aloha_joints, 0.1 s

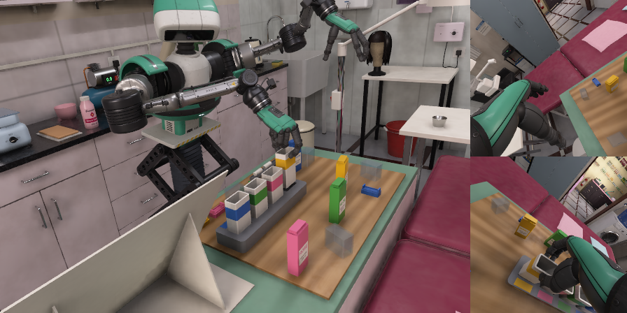R joints 99 52 -85 115 58 -76 66, 543 -139 154, 1 2 -100, 100 0 1, 29, tips 16 26 124, 24 70 125, 6 70 125, -11 43 56, -22 42 51. L joints 116 42 -73 90 75 -92 45, 584 168 365, 1 -1 -100, -100 0 -1, 96, tips 15 12 123, 21 -106 124, 4 -106 125, -13 -107 122, -28 -104 102. Torso joints 211. Base. Camera 997 -918 546, -58 71 -40, 79 60 -9
[2.018, 0.732, -1.269, 1.562, 1.302, -1.612, 0.786, 1.00, 0.015, 0.012, 0.123, 0.021, -0.106, 0.124, 0.004, -0.106, 0.125, -0.013, -0.107, 0.122, -0.028, -0.104, 0.102, 1.720, 0.911, -1.491, 2.002, 1.010, -1.327, 1.147, 0.30, 0.016, 0.026, 0.124, 0.024, 0.070, 0.125, 0.006, 0.070, 0.125, -0.011, 0.043, 0.056, -0.022, 0.042, 0.051, 0.211, 0.000, 0.000, 0.000]

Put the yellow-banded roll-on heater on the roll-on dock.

[2.024, 0.731, -1.266, 1.560, 1.304, -1.617, 0.785, 1.00, 0.015, 0.012, 0.123, 0.021, -0.106, 0.124, 0.004, -0.106, 0.125, -0.013, -0.107, 0.122, -0.028, -0.104, 0.102, 1.755, 0.904, -1.531, 1.998, 1.011, -1.323, 1.163, 0.15, 0.018, 0.046, 0.118, 0.023, 0.059, 0.122, 0.006, 0.060, 0.122, -0.011, 0.044, 0.055, -0.022, 0.041, 0.051, 0.209, 0.000, 0.000, 0.000]
